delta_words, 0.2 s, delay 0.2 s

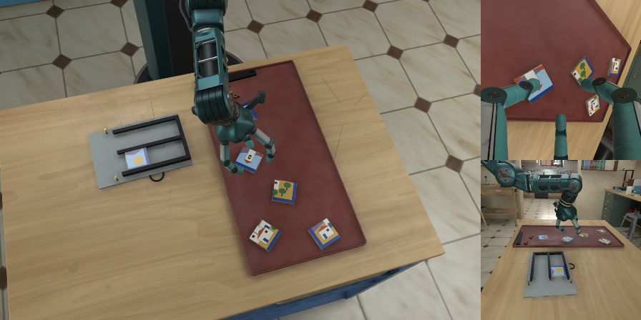R 80 955 464, 43 86 -28, 12 -36 -92, 70, tips 0 -43 152, 37 21 153, -38 22 152. Base. Camera 1028, 5 90 43, 100 -5 0

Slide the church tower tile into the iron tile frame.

R left 1 down 3 near 5 tipnear 6 ccw 9 tipleft 29 open 1t500500500i500500500m499500500 B500500500
